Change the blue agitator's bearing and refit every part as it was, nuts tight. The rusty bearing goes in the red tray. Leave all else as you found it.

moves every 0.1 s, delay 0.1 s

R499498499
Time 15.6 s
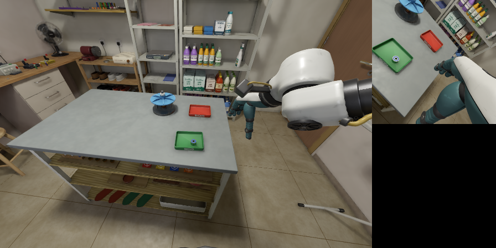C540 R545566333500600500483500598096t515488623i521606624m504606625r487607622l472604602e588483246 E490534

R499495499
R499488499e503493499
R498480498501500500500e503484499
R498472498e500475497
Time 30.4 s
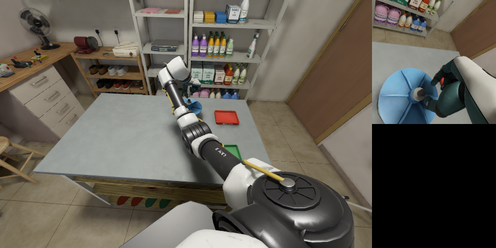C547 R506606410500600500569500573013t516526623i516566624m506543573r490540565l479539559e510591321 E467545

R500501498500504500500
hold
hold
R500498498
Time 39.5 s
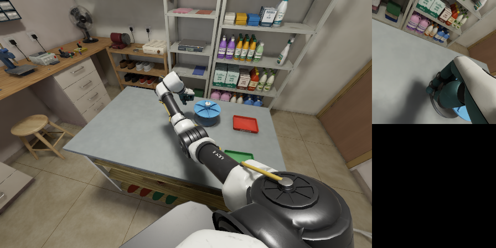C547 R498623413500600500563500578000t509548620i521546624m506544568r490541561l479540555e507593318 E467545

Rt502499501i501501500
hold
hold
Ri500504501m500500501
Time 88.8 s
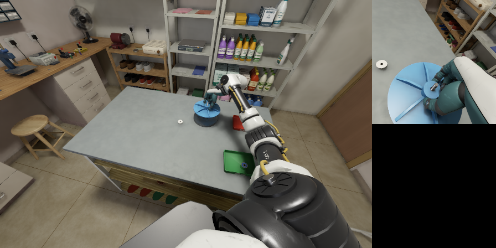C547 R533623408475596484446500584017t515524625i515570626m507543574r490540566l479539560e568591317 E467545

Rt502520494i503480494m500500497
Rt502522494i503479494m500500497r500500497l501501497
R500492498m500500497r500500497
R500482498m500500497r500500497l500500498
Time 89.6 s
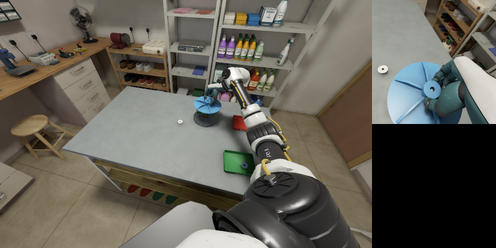C547 R533613408475596484446500584016t515526624i516569625m507544567r491540559l479540554e568587319 E467545

R454486478m500500497l500501498
R447495475m500501498r499501499
R445498475
R446500475
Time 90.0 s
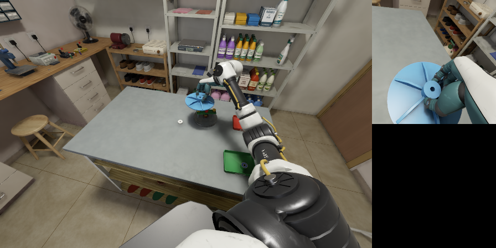C547 R517605401476596484446500584016t515526624i516569625m507544564r490541557l479541552e564591318 E467545

R446504475t503521493m500501499r500501499l500501499
R448510476
R450517476
R452523477
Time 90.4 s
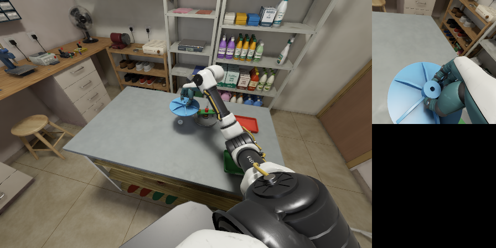C547 R496607391475596484446500584016t515526624i516569625m507545563r490542556l478542551e549602316 E467545

R454528478
R456530479
R456531479
R456532479
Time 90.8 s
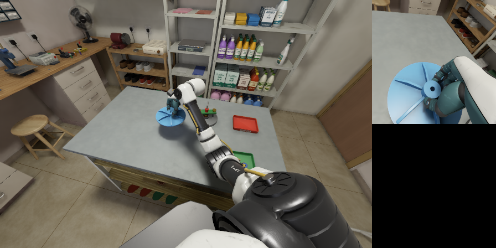C547 R477618383475596484446500584016t515526624i516569625m507545562r490542556l478542551e531612307 E467545

R459532481
R464533483t504521494r500501500
R474532487
R486531492
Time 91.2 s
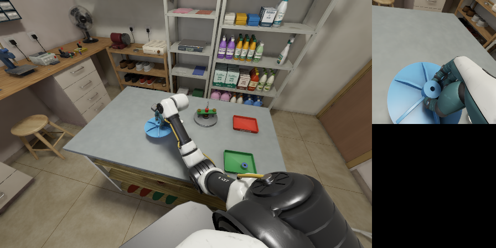C547 R461632376475596484446500584016t515526624i516569625m507545562r490542556l478542551e516618296 E467545

R496526497
R500518499
R500508499
hold
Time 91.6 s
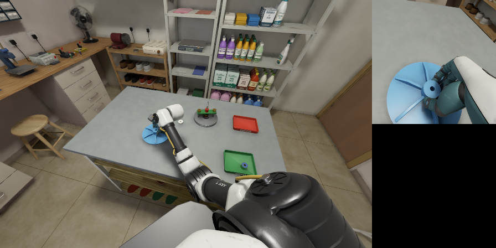C547 R458644374475596484446500584016t516526624i516569625m507545562r490543556l478542551e514620292 E467545

R500499498
hold
hold
R500499499500499500500t501516496i501484496
Rt500505499i500494499
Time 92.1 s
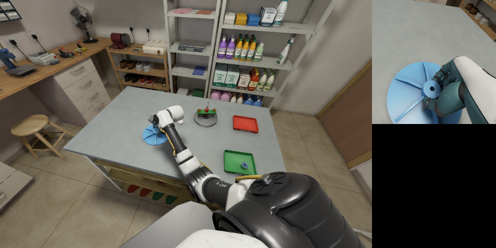C547 R458645374475596484446500584016t516526624i516569625m507545562r490543556l478542551e514620291 E467545

R500498499t500499500i500501500
R500498499500501499500t500497500i501503500
R500496499t501496500i501505500
R499493499t500493500i500507500m500499505r500498503l500498504
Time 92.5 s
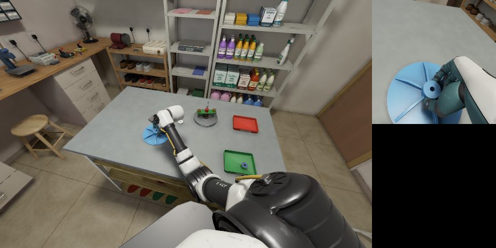C547 R458645374475596484445500584020t516523624i516571625m507545562r490543556l478542551e514620292 E467545

R499484499t499494500i499504500m500498507r500498506l500499503
R500475499t499497500m500499508r500499504l501498506
R502461504500501499500m500500506r500500502l500500503
R505451510501502498500m500500505r500500502l500500503
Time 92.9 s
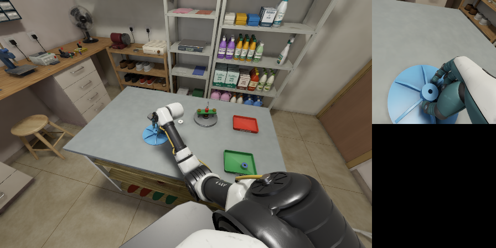C547 R458639374476596484446500584028t516517624i515577625m507543569r490541561l478540554e513619293 E467545

R507444515502502497500l500500502
R508444516502502496500r500500502
R508443517502502496500r500500502
R508444517502503496500r500500502l500500501
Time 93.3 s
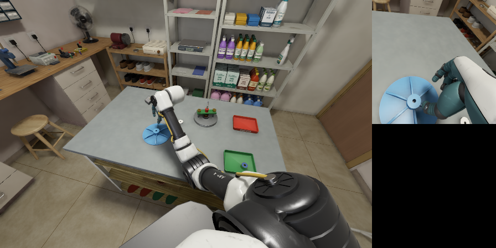C547 R460619380479597487448500585028t516517624i515576625m507543574r490541563l478540558e510612302 E467545

R509444517502503495500r500500502
R509444517502503495500
R509443517503502496500r500499501l501499501
R508443518503503496500r500499501
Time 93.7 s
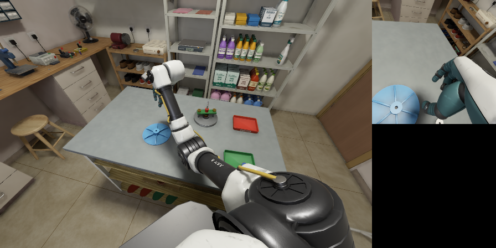C547 R464597387484598490452501587028t516517624i515576625m507543574r490541565l478540559e506599313 E467545

R508444517502503496500
R508443517502503496500
R509443517503502496500
R509444517503503495500
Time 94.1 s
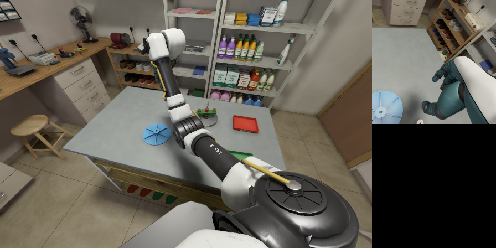C547 R468575395489599494455501589028t516517624i515576625m507543574r490540566l479539560e502582323 E467545

R509443517503503495500
R508444517503503496500
R508446516503502496500
R507449514502502496500
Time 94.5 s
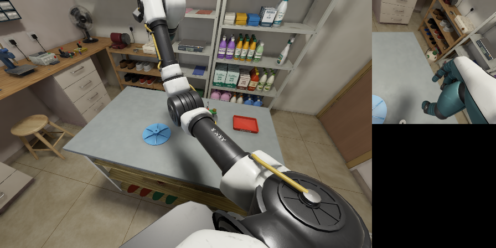C547 R472553403495600497458501591028t516517624i515576625m507543574r490540566l479539560e499560328 E467545

R506458511502502497500
R504470507502502498500
R502485503
hold
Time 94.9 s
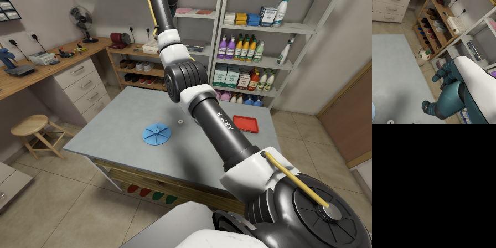C547 R475537409500600499461501592028t516517624i515576625m507543574r490540566l479539560e499539328 E467545

hold
hold
hold
R502492498t500503500i500497500
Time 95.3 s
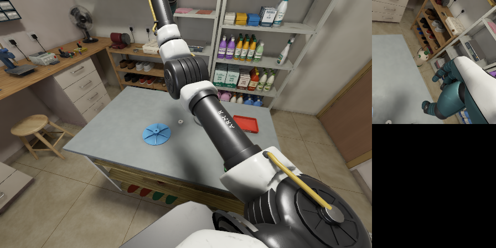C547 R475536409500600500461500592028t516517624i515576625m507543574r490540566l479539560e499537328 E467545

R507488498t500510499i501490499m500500498r500500498l500500498
R517502498499500502500t500504500i500496500m499500500r499500500l500500499
R526524498499500503500t500511498i501489498m500500498r500501498l500500498
R533539500498500504500t499497500i499504500m500500501r500500501l500500501
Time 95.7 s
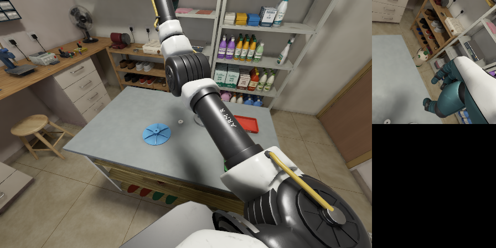C547 R478534409499600500461500592018t516524624i516570625m506543573r490540565l479539558e500537329 E467545

R534540500498500504500
R534540499498500504500
R533540497498500504500t500497501
R533540497498500504500
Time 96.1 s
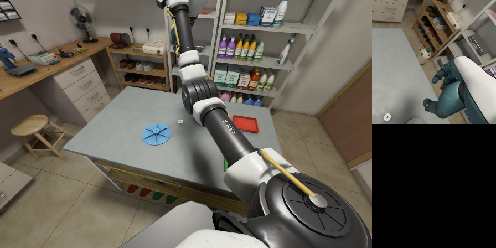C547 R491551409494600497461500592021t515522624i515573625m506543574r490540566l479539559e511558333 E467545

R533541498498500504500
R534541499498500505500
R534541500498500505500
R534540499498500504500
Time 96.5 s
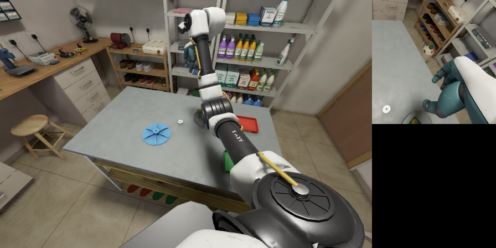C547 R504568409488599495461500592023t515520625i515574625m506543574r490540566l479539559e528574333 E467545

R533540499498500504500
R533541498498500504500
R534541499499500505500
R534541499499500505500
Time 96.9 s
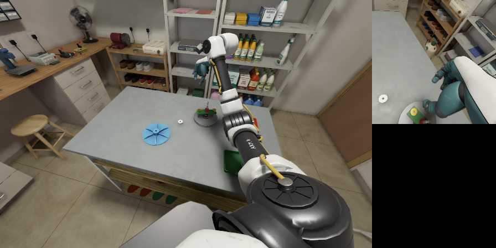C547 R517585410482598492461501592023t515520625i515574625m506543574r490540566l479539559e549584328 E467545

R534541499499500504500
R532539499498500504500
R529535499498500504500
R523527499
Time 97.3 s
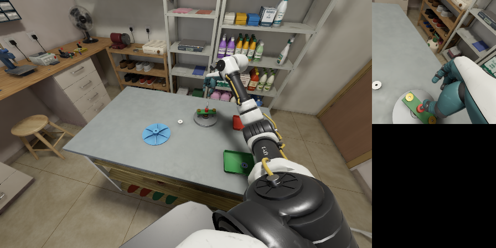C547 R530602410476597490461500592023t515520625i515574625m506543574r490540566l479539559e566587320 E467545

R516519498500500502500
R508509498
hold
hold
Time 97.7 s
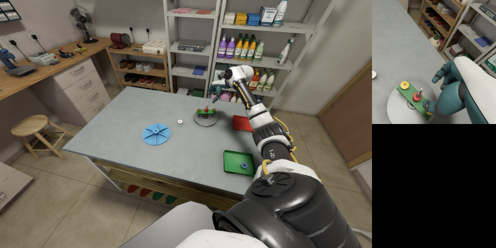C547 R537611410473596489461500592023t515520625i515574625m506543574r490540566l479539559e573587316 E467545

hold
R497505498t500504500i500496501
R494513497
R490523495t500502500i500498500
R489529495t501507499i501494499
